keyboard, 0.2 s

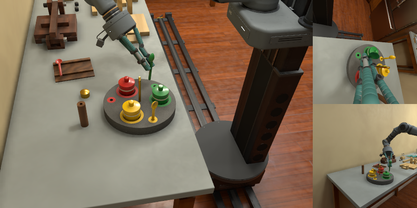R -8 650 896, 59 72 -37, 59 -70 -40, 11. Base. Camera 1647, 2 68 73, 100 -3 0

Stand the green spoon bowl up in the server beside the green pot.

> d12 f8 s4 i1 e3 l4 x3
